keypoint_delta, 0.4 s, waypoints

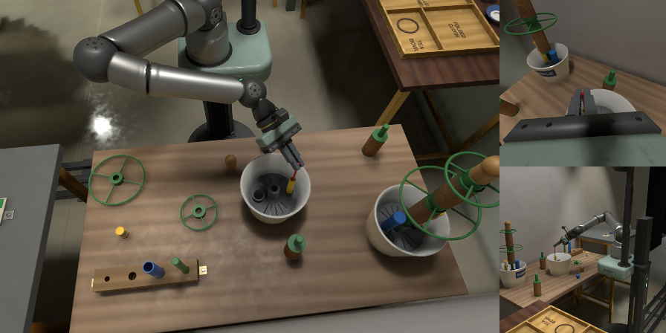R 136 723 373, 56 55 -62, -74 0 -67, 5. Camera 980, 1 89 45, 100 -1 0

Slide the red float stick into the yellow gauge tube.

R500554500496500497504500504
